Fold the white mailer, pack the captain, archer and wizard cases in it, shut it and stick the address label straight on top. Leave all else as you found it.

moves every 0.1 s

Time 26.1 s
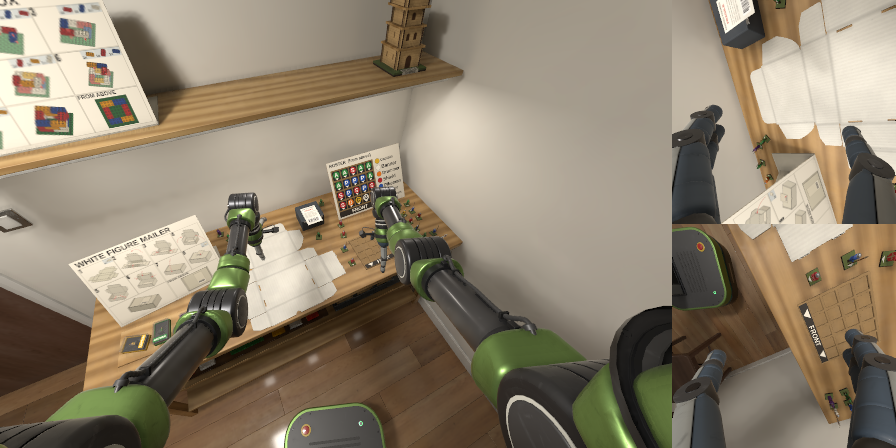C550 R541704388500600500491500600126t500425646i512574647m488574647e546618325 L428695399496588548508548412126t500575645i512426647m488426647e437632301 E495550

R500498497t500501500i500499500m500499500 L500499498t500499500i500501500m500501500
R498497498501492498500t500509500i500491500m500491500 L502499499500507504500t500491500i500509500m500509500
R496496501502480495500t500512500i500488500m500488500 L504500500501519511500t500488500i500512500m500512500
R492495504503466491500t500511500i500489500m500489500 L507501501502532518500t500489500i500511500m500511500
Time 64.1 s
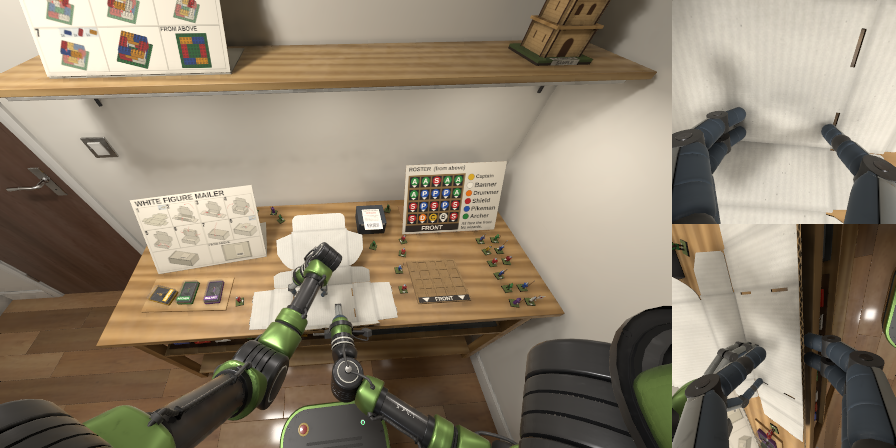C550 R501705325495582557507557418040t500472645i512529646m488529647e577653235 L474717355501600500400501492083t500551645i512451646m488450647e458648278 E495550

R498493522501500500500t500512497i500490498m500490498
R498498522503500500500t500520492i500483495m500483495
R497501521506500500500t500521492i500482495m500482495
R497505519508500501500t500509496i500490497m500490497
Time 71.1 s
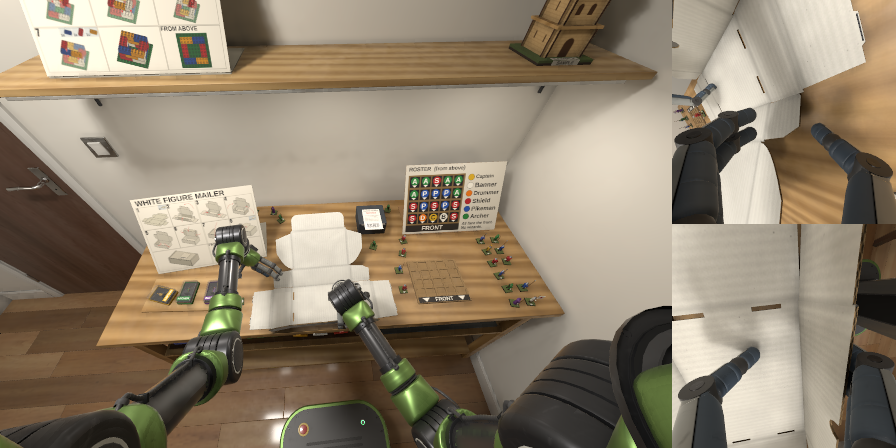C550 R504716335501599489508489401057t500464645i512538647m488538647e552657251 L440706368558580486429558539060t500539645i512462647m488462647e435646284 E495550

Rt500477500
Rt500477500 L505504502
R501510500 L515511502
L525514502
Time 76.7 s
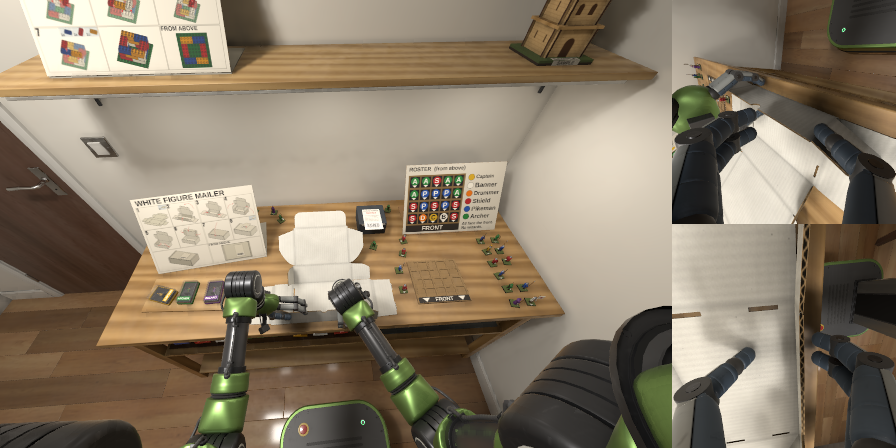C550 R505716336501599490508490401062t500459646i512538647m488538646e552657251 L468699329570571506429570493063t500542645i512462647m488462647e442657242 E495550

Rt500499501 L524504497t500494500
Rt500500501 L522506493
L519508489
Rt500500501 L514507489
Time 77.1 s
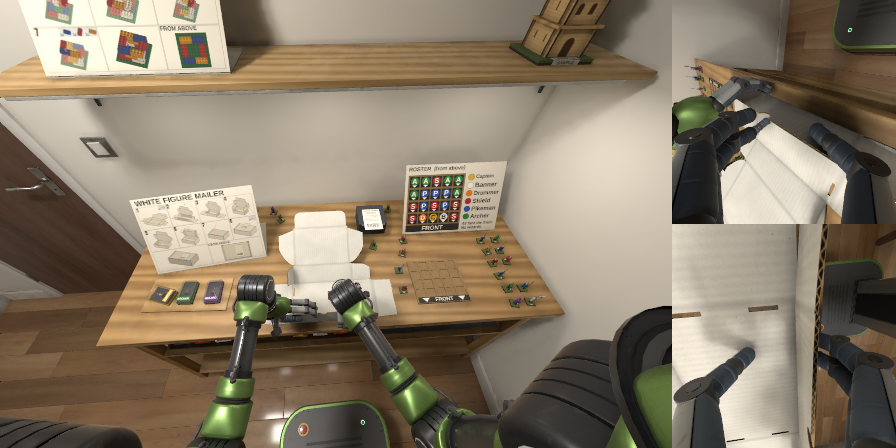C550 R504716335501599490508490401062t500459645i512538647m488538646e551657251 L476701327570571506429570493058t500537646i512462647m488462647e442657239 E495550

Rt500501501 L508504493
L503502497t500502500
hold
hold
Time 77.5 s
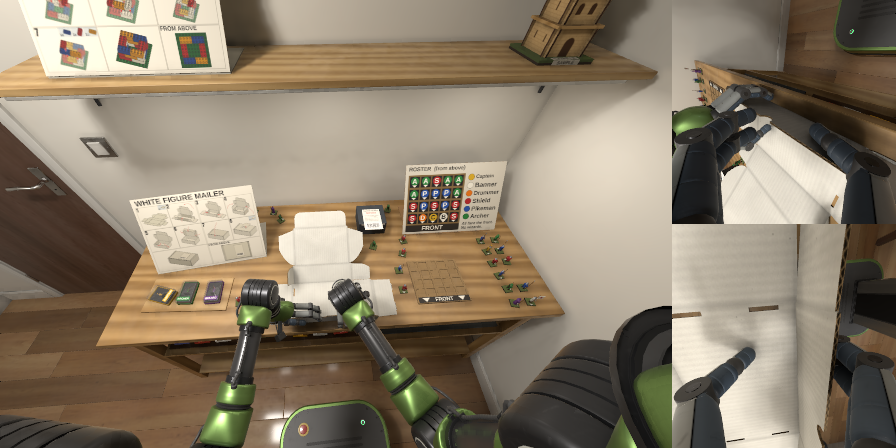C550 R504716336501599490508490401061t500460646i512538647m488538646e551657251 L478702325570571507429571493058t500538645i512462647m488462647e442657237 E495550

Rt500502501 Lt500502500
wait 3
Rt500502501
hold
hold
Rt500503501 L493500494500496500500
L485501488500491500500
L474502488500488500500
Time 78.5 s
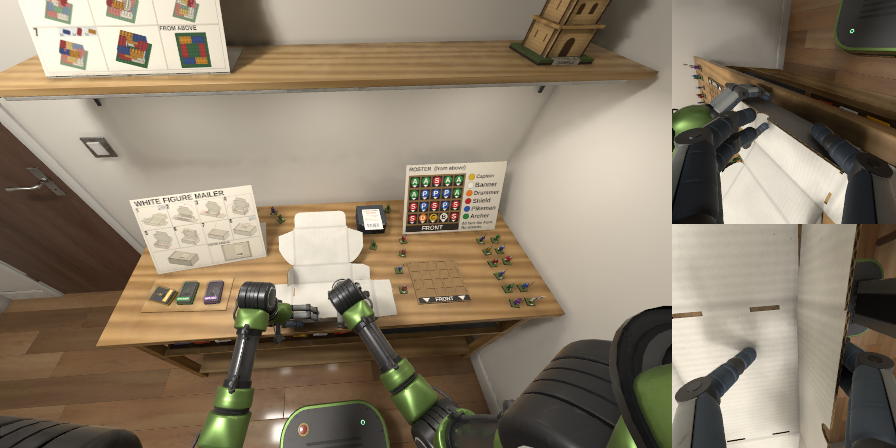C550 R504716335501599490508490401060t500461646i512538647m488538646e551657251 L475702323570571510430571490060t500539645i512462647m488462647e442657234 E495550

L467502493500488500500
L463503498500488500500
L463503500500488500500
L468502501500487500500
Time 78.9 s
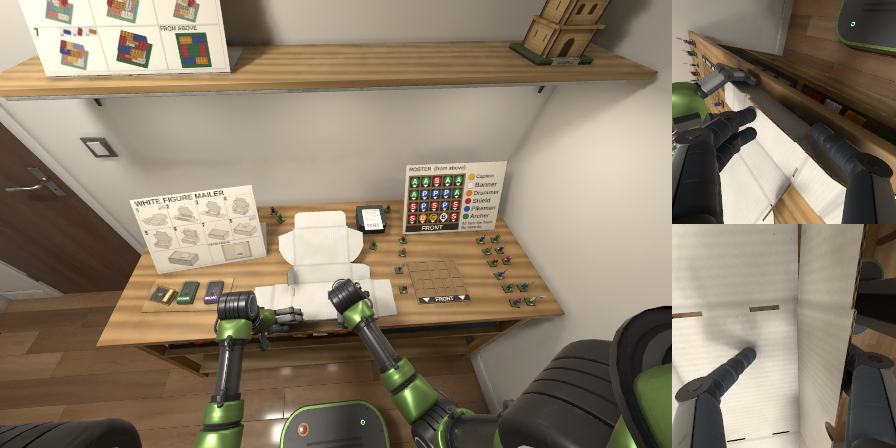C550 R504716336501599490508490401061t500460646i512538647m488538646e551657251 L463703322568570521433571479060t500539645i512462647m488462647e443656229 E495550

L476501501500488500500
Rt500503500 L487500501500492501500
L495500500500496501500
hold
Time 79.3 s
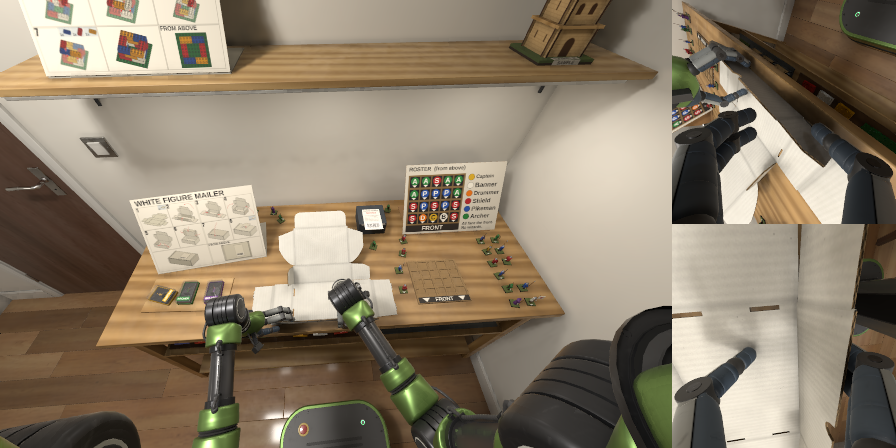C550 R504716336501599490508490401061t500460645i512538647m488538646e551657251 L456703322565571528435571472060t500539645i512462647m488462647e444656227 E495550

hold
R500508497492500499500 L497501507500504500500
R500506500487501499500 L495502514500508500500
R499505503484502499500t500504501 L495501520500510500500
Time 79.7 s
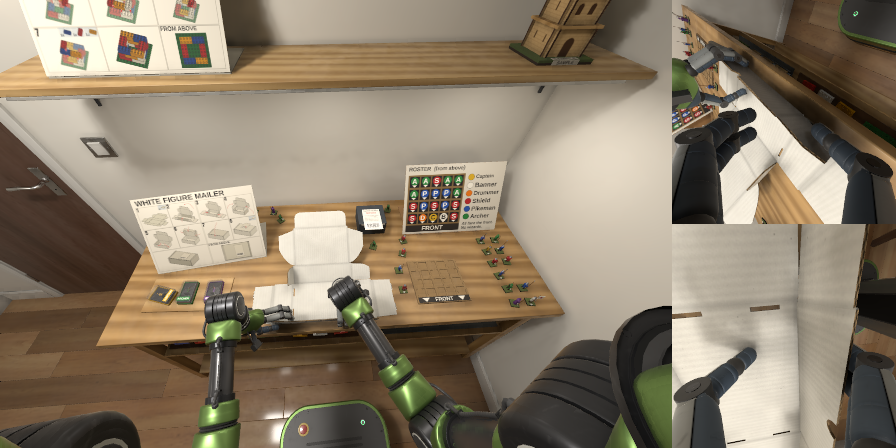C550 R504716337501599485508485401060t500461645i512538647m488538646e550657254 L455704325566571526434571475060t500539645i512462647m488462647e444657230 E495550

R499505504484502499500 L498499522500511500500
R500506502488501499500t500501502 L501498522500511500500
R500507498 L505498520500511500500
Rt500496502 L508498518500511500500
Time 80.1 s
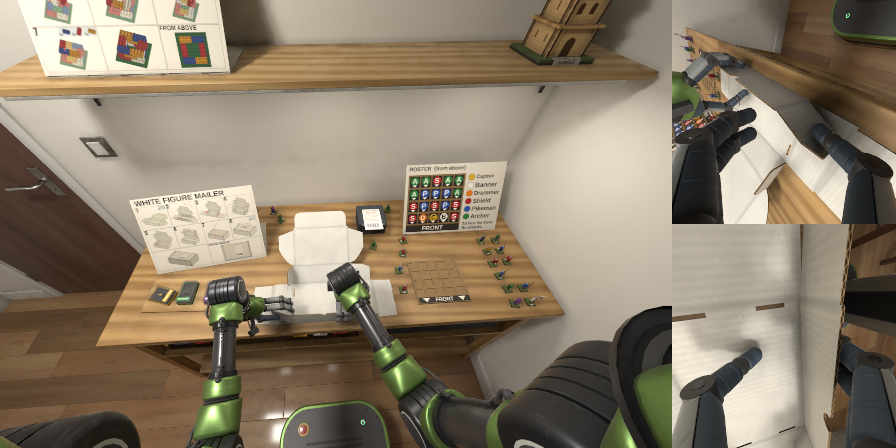C550 R504715338501597474506474404054t500467645i512539647m488539646e546656260 L456704332569571516431571484061t500540646i512462647m488462647e442657240 E495550

Rt500494502 L511498515500511500500t500499500
Rt500492502 L514498513501510500500
Rt500492501 L516498511501510500500t500498500
Rt500491501 L518499509500507500500
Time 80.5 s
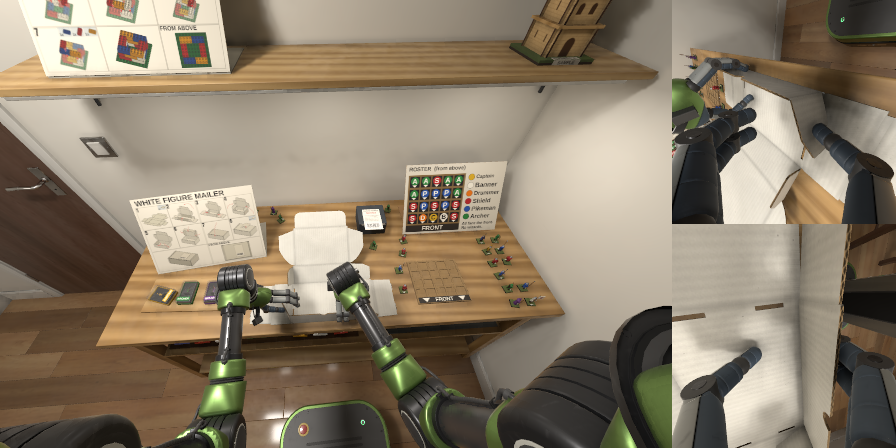C550 R504715338501597474505474404055t500466645i512538647m488539646e546656261 L460703337571571507430571493061t500540646i512462647m488462647e441657249 E495550

Rt500490501 L519499507500504500500
Rt500489501 L520499503t500497500
Rt500488501 L521499500
Rt500487501 L521499497
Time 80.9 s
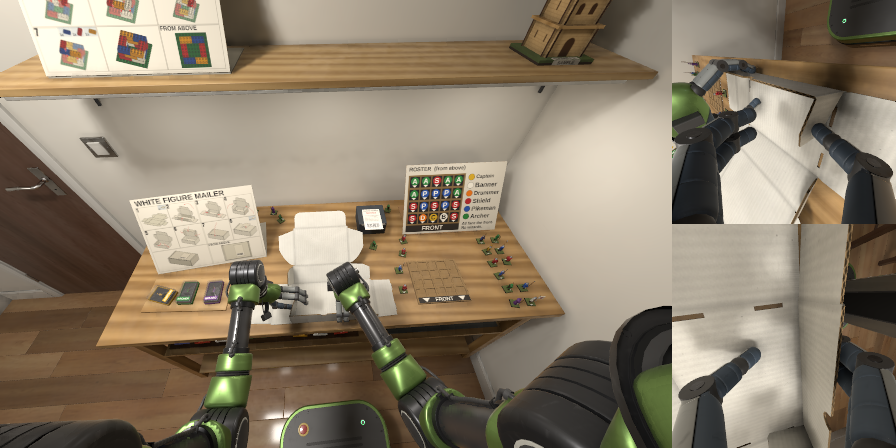C550 R504715338501596474505474404056t500465645i512538647m488539646e546656261 L467703338571571504429571496060t500539646i512462647m488462647e442657251 E495550

L520500494
Rt500486501 L519500490
L517501488
Rt500485501 L515502485
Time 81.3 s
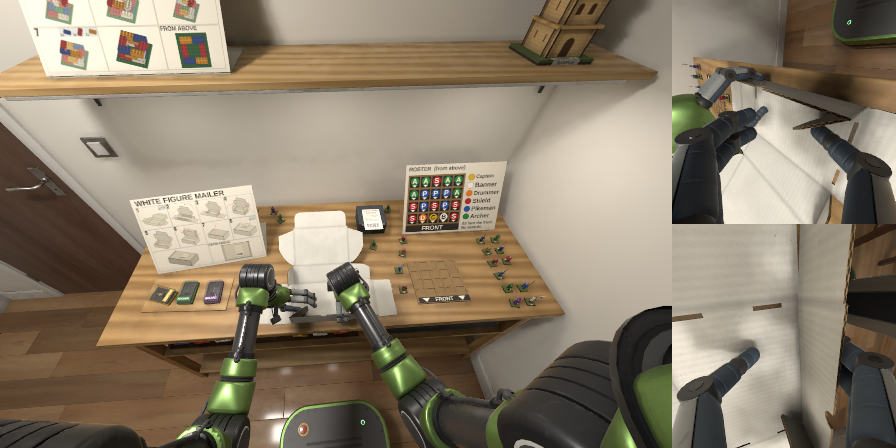C550 R504715338501596474505474404057t500464645i512538647m488539646e546656261 L474703336570571504429571496059t500538646i512462647m488462647e443657248 E495550

Rt500485502 L512502485
Rt500484502 L508501488
hold
Rt500483501m500498500 Lt500500499
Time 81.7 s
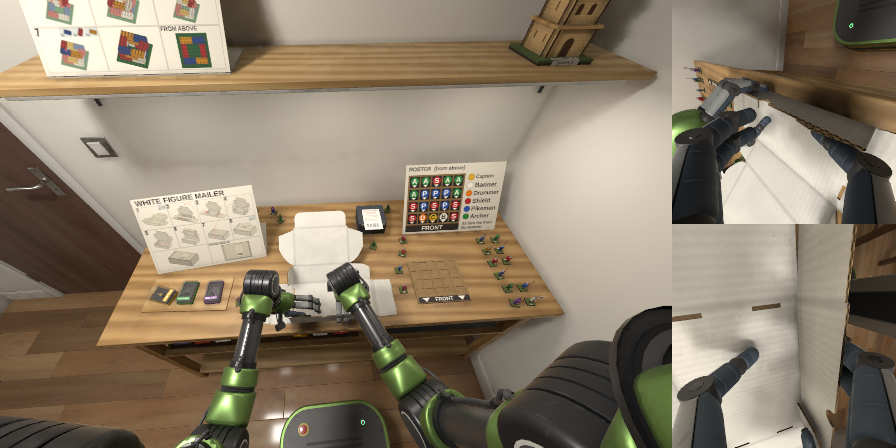C550 R504714338501597474505474404059t500463645i512539647m488539646e546656261 L477703332570571505429571496060t500539646i512462647m488462647e443657244 E495550

Ri500498500
Rt500483501
Rt500482501 L500499501t500501500i500498500m500498500
L496490508500494500500
R500508498498500500500i500498500 L491479516500488499500m500498500
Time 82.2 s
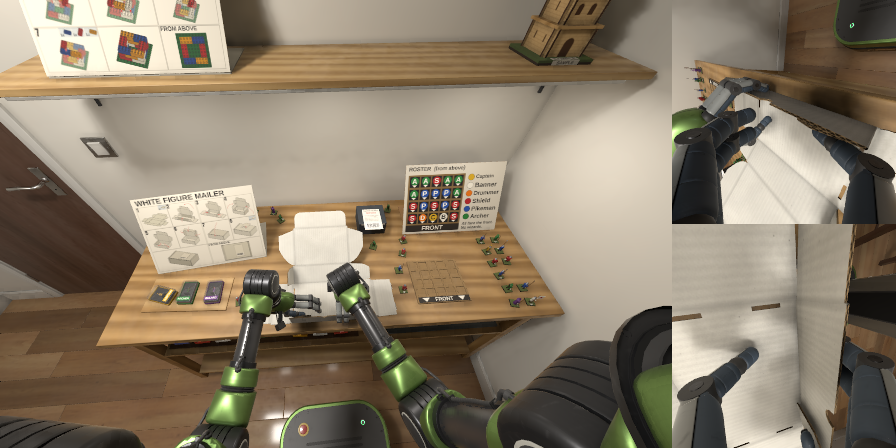C550 R504714338501597474506474404058t500463646i512539647m488539647e546656260 L477702332571571506430571495062t500540645i512461647m488461647e443657245 E495550

R501500493510500500500t500481501i500498500m500498501 L481465515500482499500t500501501
R501488488522499501500t500481500 L471457508500479498500
R501468482525499502500m500499500 L460459497500477498500
R501448480522499502500t500509499i500494499m500493499 L452466488501476498500
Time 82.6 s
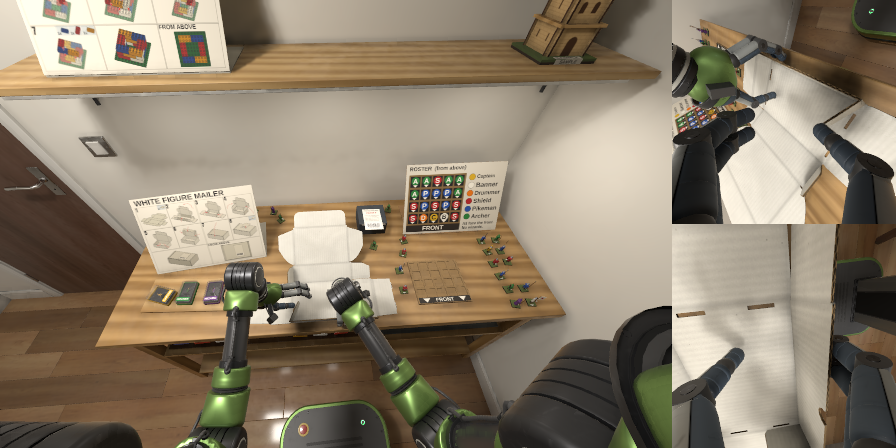C550 R504710334501600494506494400075t500445646i512537647m488537647e553657247 L467688335568569523434572478064t500541646i512460647m488460647e442657242 E495550

R501439483517500502500t500529497i500485497m500485497 L447475482501476499500
R501441493515500501500t500504500i500498500m500498500 L445484482501476499500
R499459512514500501500t500504500i500493501m500494501 L446502484500476499500
R497480531515500501500t500504500i500490501m500490501 L451519485500477499500
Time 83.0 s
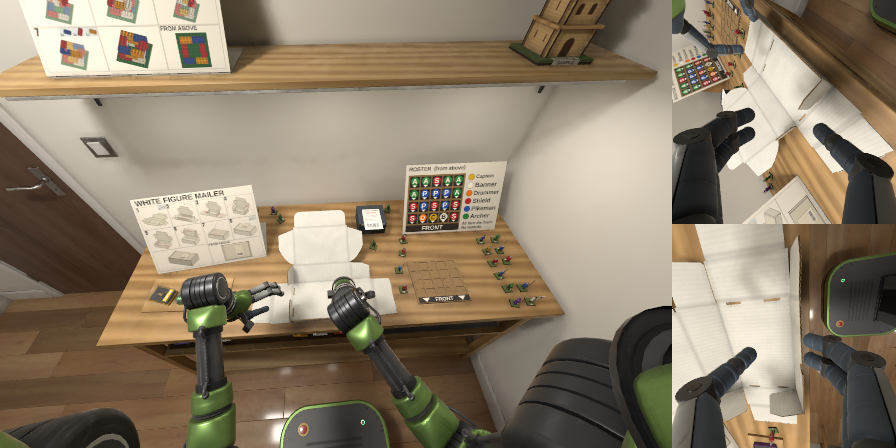C550 R504691333499599515506515401055t500458646i512530646m488530646e559657242 L448682331559568544445574460064t500541646i512460647m488460647e444657234 E495550

R494500546516500501500t500512499i500489500 L462528488500480499500
R491512554517500501500t500512500i500488500m500488500 L474527491501485499500
R488522555518500501500t500512500i500495500m500494500 L487518494500491500500
R486529554518500501500t500512500i500496500m500496500 L495509496
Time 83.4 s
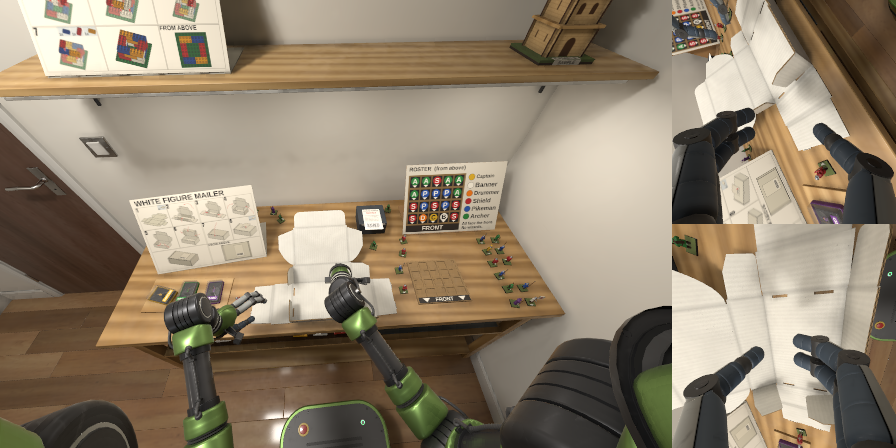C550 R501693351498594535506535406029t500471646i512517647m488517647e554657247 L436691328550567555456575451064t500541646i512460647m488460647e447656227 E495550

R488535551518500502500t500512500i500498500
R490539547518500502500t500505498i500494498m500494498
R494538536518500502500t500513495i500487496m500488496
R496532524515499501500t500502500i500499500m500499500
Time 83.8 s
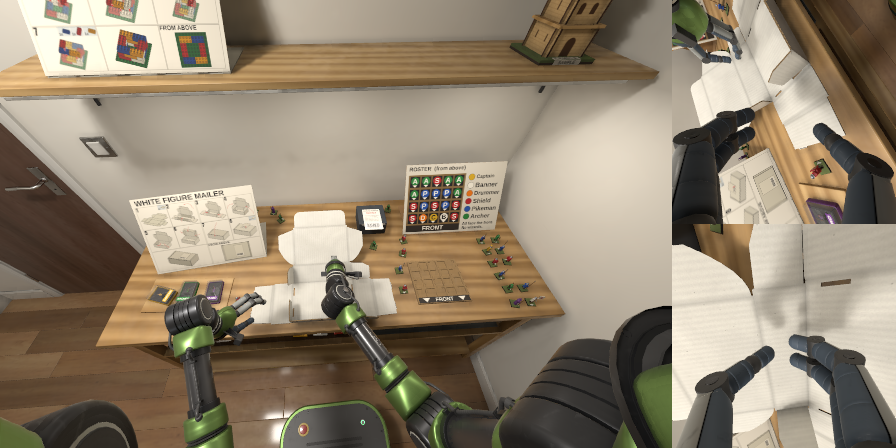C550 R498706369497584554504554416012t500482644i512512645m488511645e549657254 L436691327549567555456574450064t500541646i512460647m488460647e448656226 E495550

R498522516502499500500t500510497i500496498m500495498
R499514512487500499500t500496503i500507502m500507502
R500509513476501499500t500498502i500505502
R499510513467500498500
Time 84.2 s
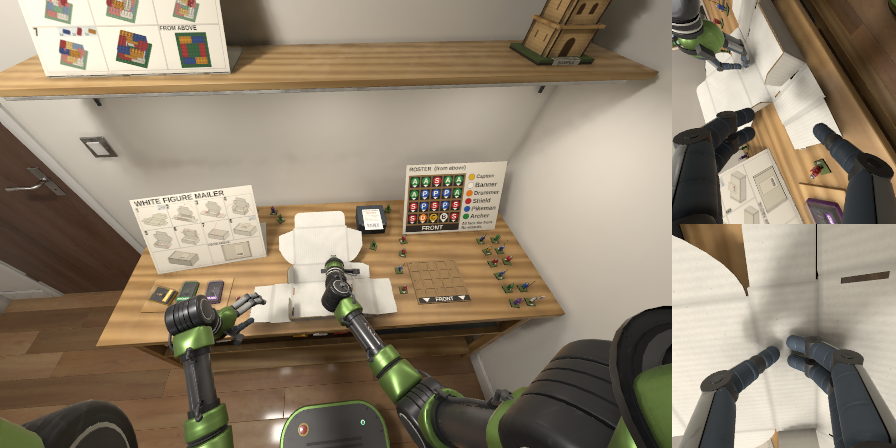C550 R497713375498589546505547412010t500485644i512513645m488512646e544656262 L436691327549567555455574450064t500541646i512460647m488460647e448656226 E495550

R498511513464499498500
R497510510465498498500
R498508506472499499500 L500503504
R500504502483499499500 L500512516
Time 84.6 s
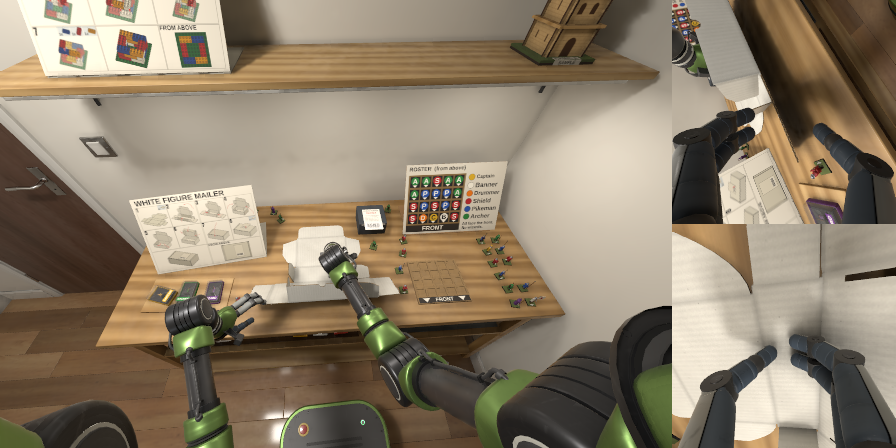C550 R497717378500600507506507400013t500484645i512514646m488514646e537650280 L436692328549567555456574450064t500541646i512460647m488460647e448656226 E495550

R501500499492500500500 L499520528
R501490498 L498521536
R502479491495500500500 L498515533
R506470469480500499500 L499507521
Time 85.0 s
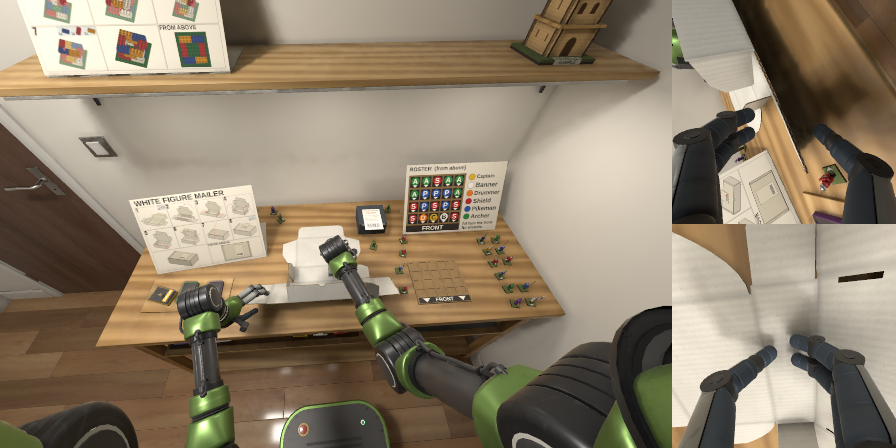C550 R497714377500600498506498400014t500484645i512515647m488515646e536649283 L436699339550567555456574450064t500541646i512460647m488460647e444657235 E495550

R509472451470500498500
R508488454475500498500 L500500500
R505505467491500499500 L501503497
R503514476512500500500 L501515493
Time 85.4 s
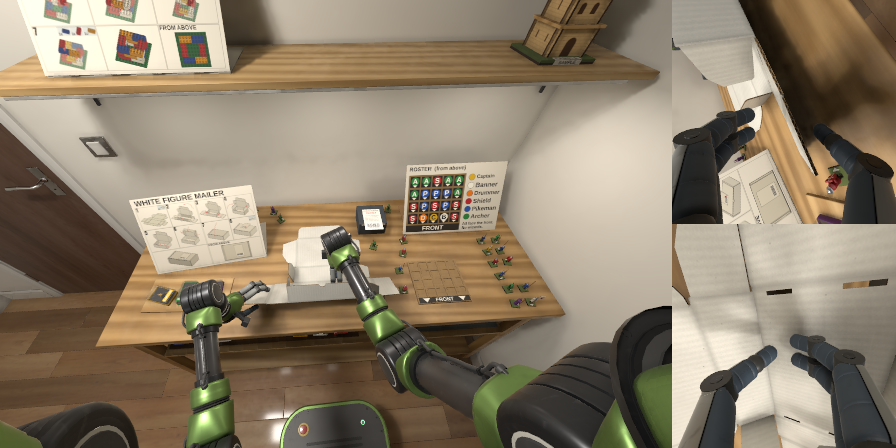C550 R499708362502596472506472404014t500484645i512515647m488515646e536649283 L435700341549567555456574450064t500541646i512460647m488460647e443657237 E495550

R502515478528500502500 L501525489
R502513479536500502500 L501530488
R502512482538500503500 L501526491
R502514486535500503500 L501517496
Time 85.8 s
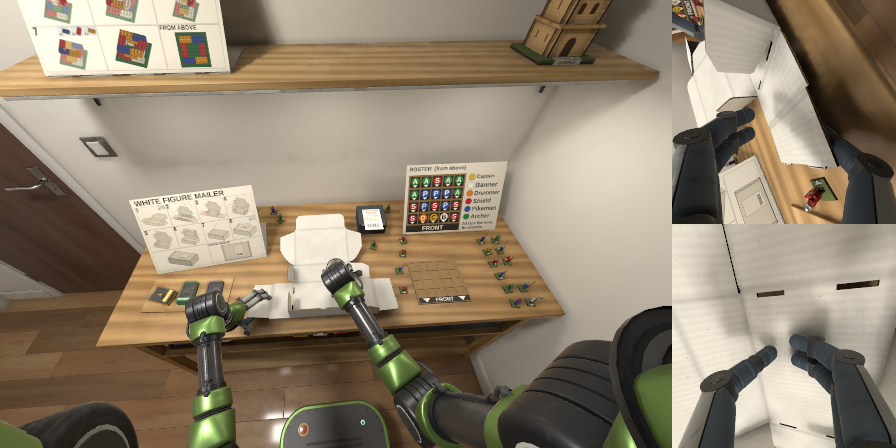C550 R500714357500599510506510401014t500484645i512514647m488515646e546656260 L436709338550567555456574450064t500541646i512460647m488460647e444657235 E495550

R501515490529500502500
R500513494518499502500
R499509497508499501500 L501496501t500502500
Ri500504502m500503502 L505482501
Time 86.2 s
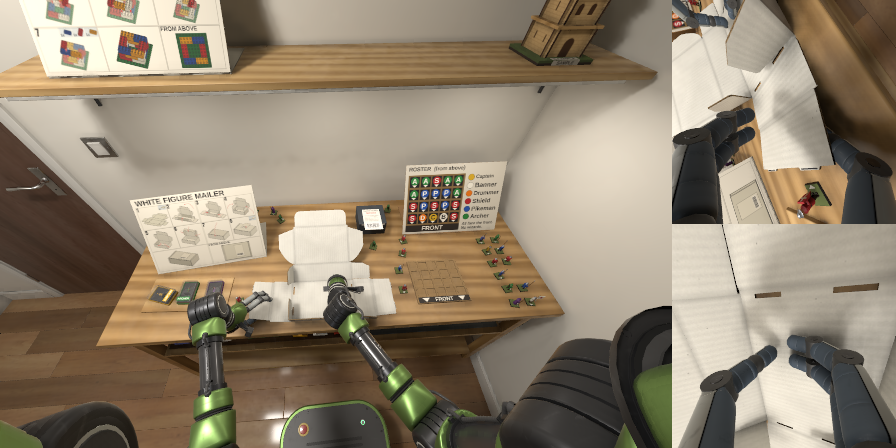C550 R500717355498593536506536407011t500484645i512511645m488511645e552657250 L435711338549567555455574450063t500540646i512460647m488460647e444657235 E495550

L509467501t500502499
Ri500507503m500506503 L516459501
R501506500i500508503m500508503 L522458501
Ri500509504m500509504 L528462502t500499500
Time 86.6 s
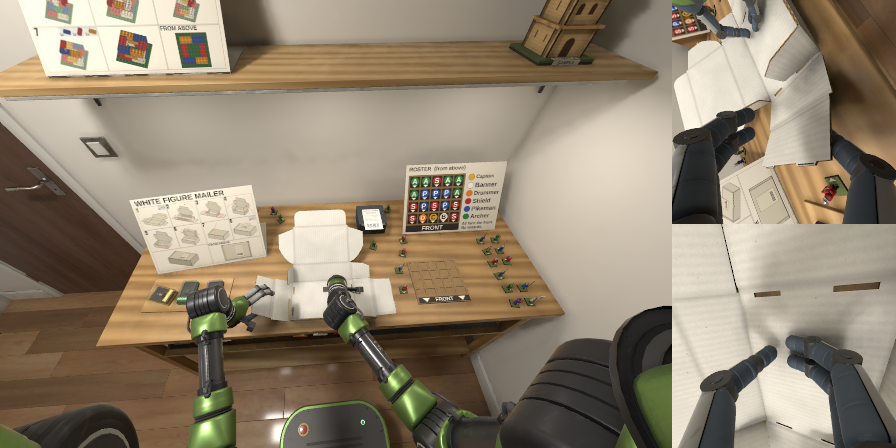C550 R499717355498593536506536407009t500484645i512510645m488510644e552657250 L440698339549567555455574450066t500543645i512460647m488460647e444657234 E495550

Ri500510504m500510504 L532467502
Ri500511504m500511504 L536473503
Ri500512504m500511504 L539478503t500497500
Rm500512505 L540484503
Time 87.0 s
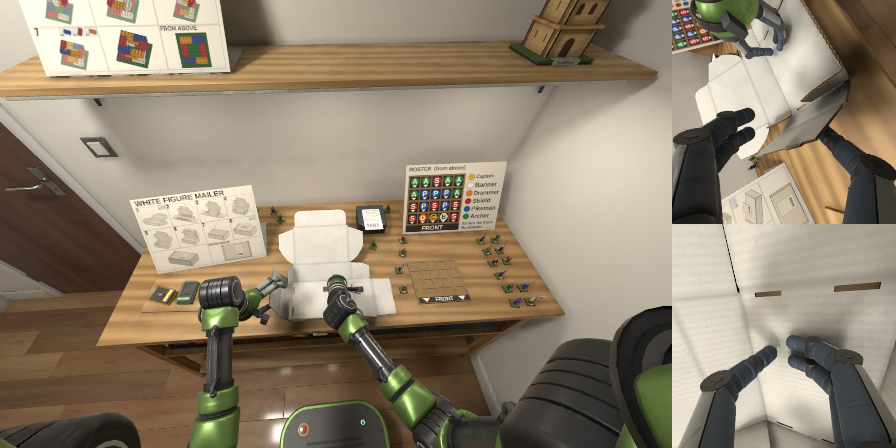C550 R499717355498593536506536407010t500484645i512511645m488511645e552657250 L453688339549568555455574449066t500543645i512460647m488460647e443657234 E495550

Ri500513505m500513505 L535490502501500499500t500496500
Ri500513505m500513505 L522495501
Ri500514505m500514505
Ri500514505
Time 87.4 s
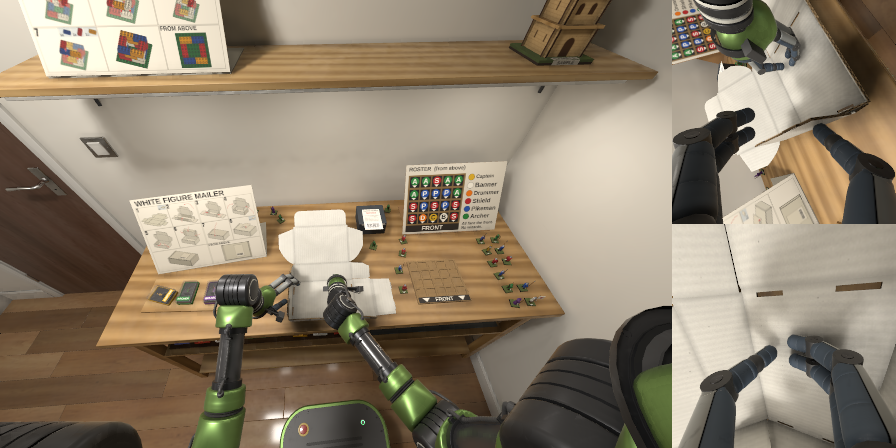C550 R499716356497593536506536407011t500484645i512512646m488512646e552657250 L462685340549567556456574450063t500541645i512460647m488460647e442657234 E495550

Ri500515505m500514505
Rm500515505
Ri500515505 L496500501
Ri500516504m500516504 L483499502501501500500t500499501
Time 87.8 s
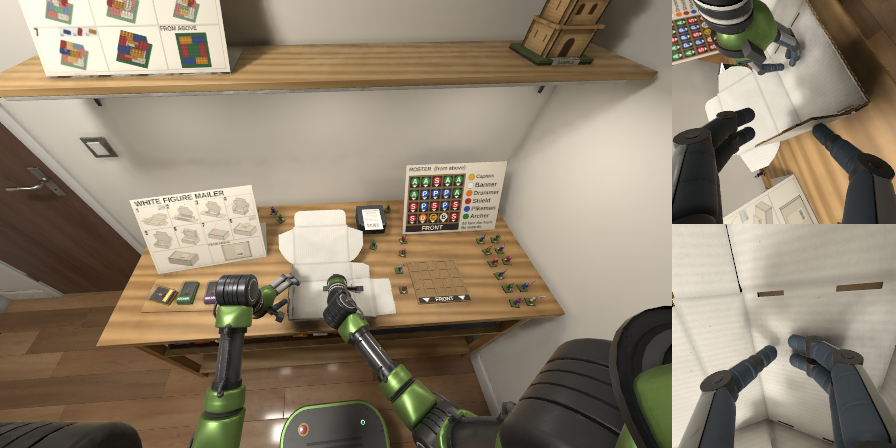C550 R499716356498593536506536407012t500484645i512513646m488513646e552657250 L461685340549567556456575450063t500540645i512460647m488460647e442657234 E495550

L469499503502501500500
Ri500516504 L459500501503500500500
Ri500517504m500516504 L457501498504500500500
Rm500516505 L459500495505500501500
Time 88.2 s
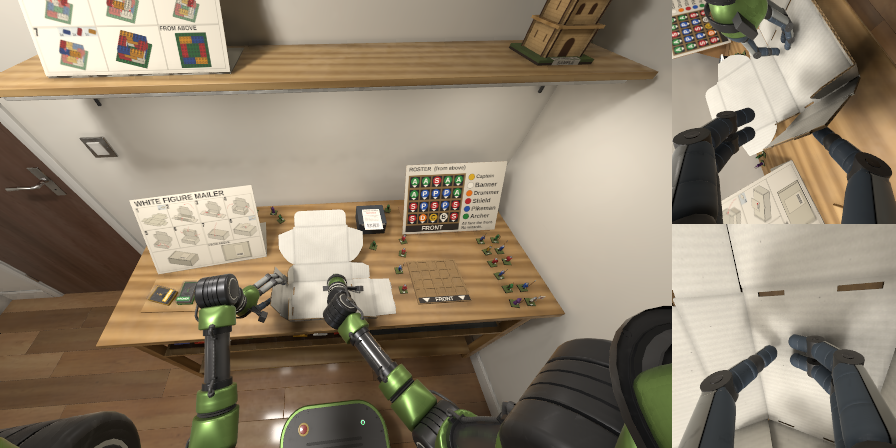C550 R499716356498593536506536407013t500484645i512514646m488514646e552657250 L449685341550565558456576453063t500540646i512460647m488460647e443657234 E495550

R501505497m500517505 L465495494506500501500t500500499
R501495498 L476482495508499501500t500501499
R501481499i500517504 L489474495509502502500t500499499i500501500m500501500
R501465499i500513503m500514503 L506479493508509505500t500495500i500504500m500504500
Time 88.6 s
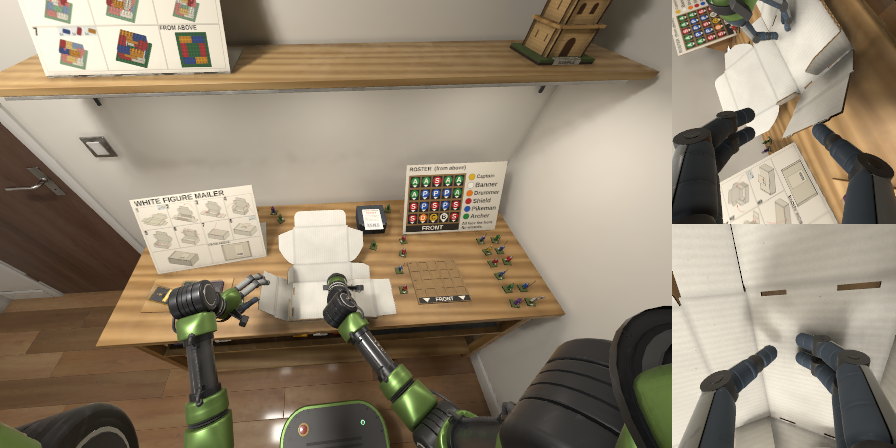C550 R500714355498593535506536407024t500484645i512525649m488524650e552657249 L439680339550560563454580460063t500540645i512460647m488460647e445657232 E495550

R502453500499502501500t500494500i500505499m500507499 L519490490507519510500t500499500i500501500m500501500
R505450501494508504500t500486500i500503497m500504496 L526497488507531516500i500501500m500501500
R513453503487514506500t500478500i500508497m500509496 L527500489508541521500
R527457505482520509500m500508497 L527502490508546524500
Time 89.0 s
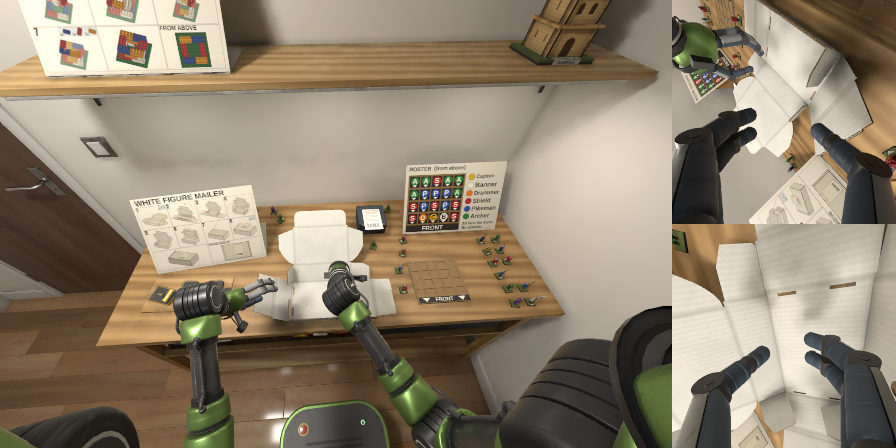C550 R501697356497595530496529404042t500472646i512532648m488532648e551657252 L447678335559564550432572487059t500539645i512462647m488462647e445657230 E495550

R541461506479523511500 L527504492508547525500
R553467507477525513500 L528507493508547526500
R558474510477526514500 L528509494508546526500
R559487517477525514500 L527513495508546527500
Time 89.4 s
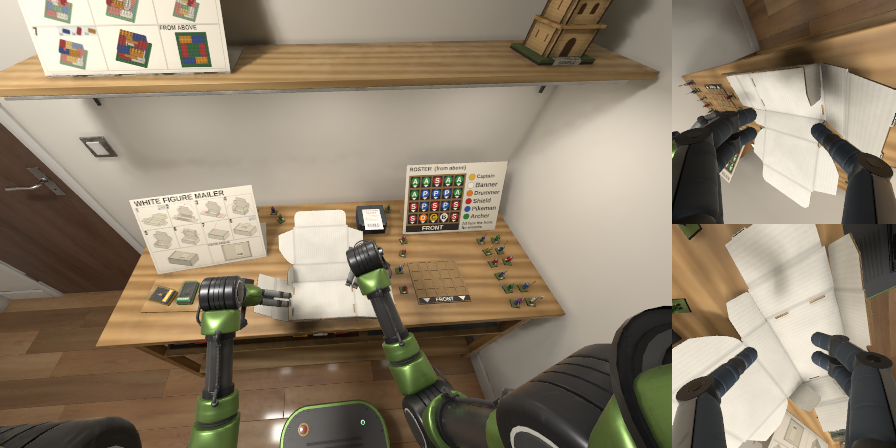C550 R518685358486599505465500406060t500461646i512538647m488538646e548656261 L457681332557579522420546539060t500539645i512462647m488462647e443657231 E495550

R554502525478525514500 L526515496508546527500
R542521533478524514500 L525516497508545527500
R528536537479524515500 L524517498508545528500
R513547538480523516500 L523517497509544529500
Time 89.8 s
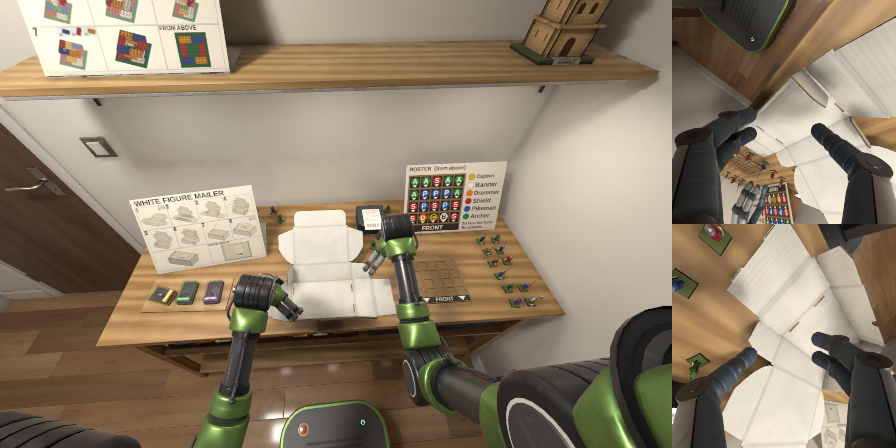C550 R533690368466593485442467425060t500461646i512538647m488538646e549652279 L465687330533594504446516582060t500539645i512462647m488462647e441657233 E495550

R502548534482522515500 L522520496509542528500
R495541525485518512500 L520526495509537524500
R492530516489513509500 L517532495507529519500
R494517507495508505500 L510534495505517511500
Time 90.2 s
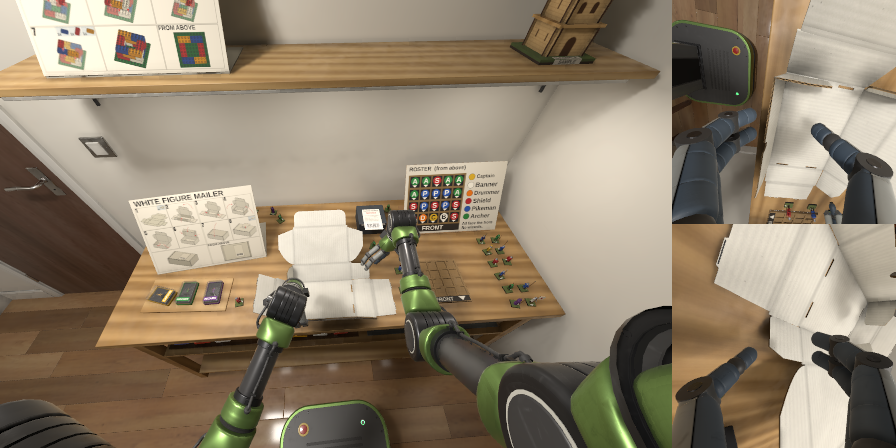C550 R532706378446581477436443449060t500461646i512538647m488538646e551645295 L472696329503600505489495599060t500539645i512462647m488462647e438657230 E495550

L504534498502507504500
L500537504499501500500
R499499499 L499539510495499499500
L499536514491499499500
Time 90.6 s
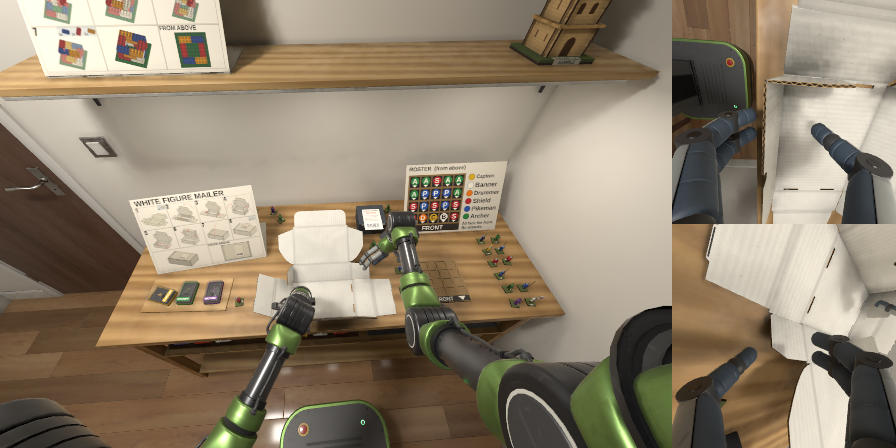C550 R532707379444580478435441452060t500461646i512538647m488538646e552644297 L473710331499600504495496600060t500539645i512462647m488462647e439657232 E495550

L499528515489500499500
L499518513487500499500
L499510509488500499500
L500507505492500499500
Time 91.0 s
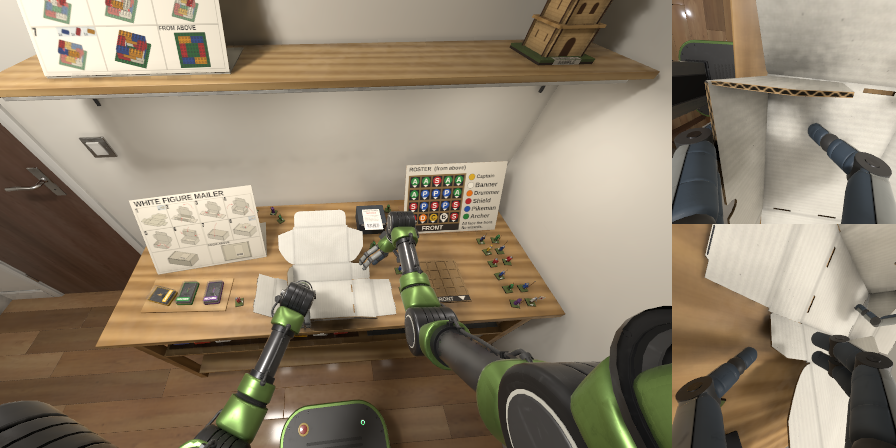C550 R531707379444580478435442452060t500461646i512538647m488538646e552644296 L473716336500600490494510599055t500534644i512462647m488462647e443657242 E495550

L500507502t500506502
Lt500508502
L500507500t500510503
Lt500512503
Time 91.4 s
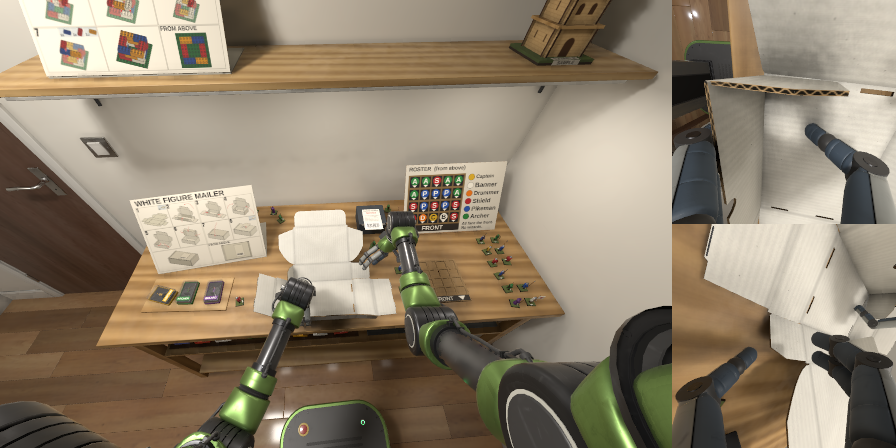C550 R531707379444580478435442452060t500461646i512538647m488538646e552644297 L473716337501599489494512599053t500531644i512461647m488461647e444657245 E495550

Lt500514503
Lt500516503
R500500500 L500508498t500518502i500502499
Lt500520502m500502499
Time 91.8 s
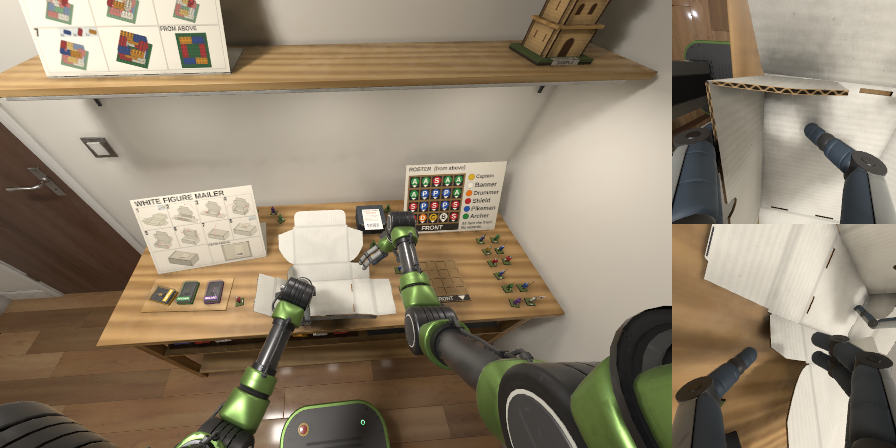C550 R531707380444580478435442452060t500461646i512538647m488538646e552644298 L473716337501599489494511599053t500531644i512461647m488461647e444657245 E495550

R500500500 Lt500521502i500502499m500503500
R500499500 Lt500522502i500502500
Lt500524502i500502500m500502500
Lt500524501
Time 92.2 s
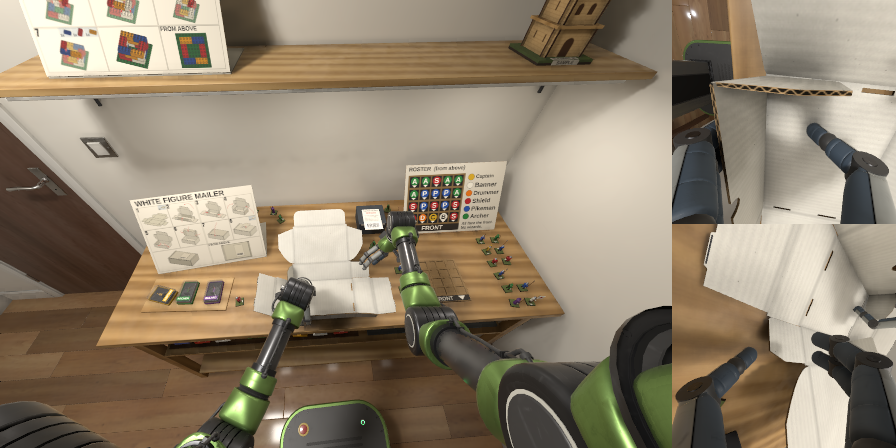C550 R531707380444580478435442452060t500461646i512538647m488538646e552644298 L473716338501599489494511599055t500535645i512463646m488463647e444657245 E495550

Lt500523500i500499500m500499500
Li500499500m500499500
Lt500517500
Lt500513500
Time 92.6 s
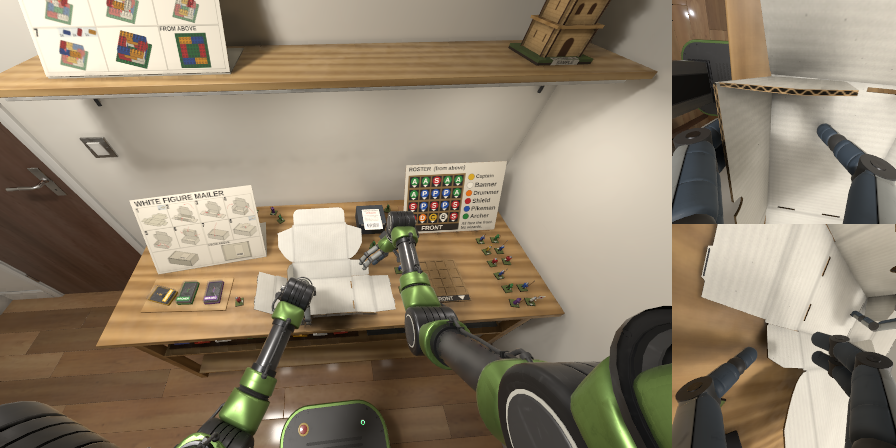C550 R531707379444580478435442452060t500461646i512538647m488538646e551644298 L473716338501600490495510599067t500547645i512462646m488463647e444657245 E495550

R495503501 Lt500509500
R489508504500499500500 Lt500507501
R480511504 Lt500505501
R473511500 Lt500503501
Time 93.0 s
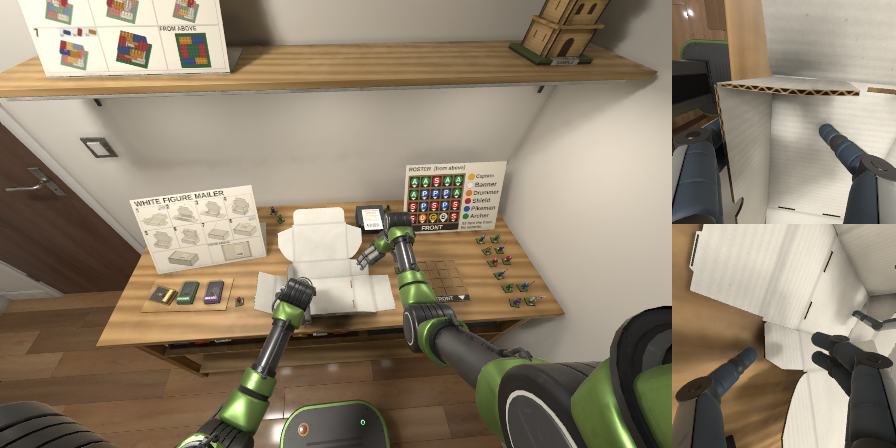C550 R528709380444580478435441451060t500461646i512538647m488538646e550643299 L473716338501600491495509599068t500548646i512462646m488462647e444657245 E495550

R471508497 Lt500501501
R475505495500499500500 Lt500500501
R485499494502503502500 Lt500499501
R496491490505508504500 Lt500498501
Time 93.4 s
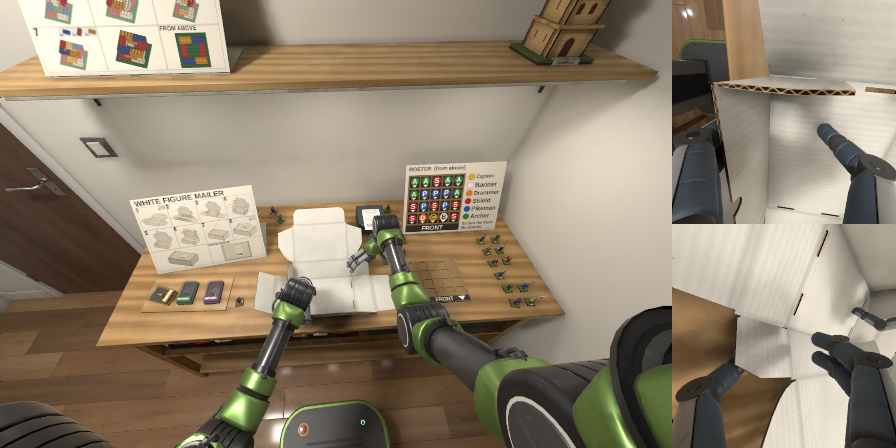C550 R519711379444580478435441451060t500461646i512538647m488538646e547644298 L473716338501600491495509599066t500546646i512462646m488462647e444657244 E495550

R501485486507513505500 Lt500497501
R501481484508515506500 Lt500496501
R496481483509515507500 Lt500495501
R491481484509515507500 Lt500494501
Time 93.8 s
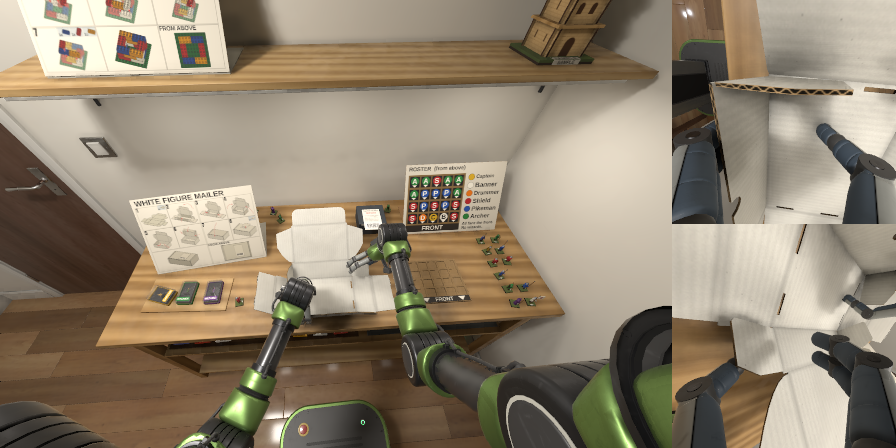C550 R519705374437577496431442457061t500460646i512538647m488538646e549651283 L473716338501600491495509599065t500545646i512462646m488462647e444657244 E495550

R486483485509515507500 Lt500493501
R482485487509515507500 Lt500492500
R479489489508514506500 Lt500491500
R477492491508513506500 Lt500491500
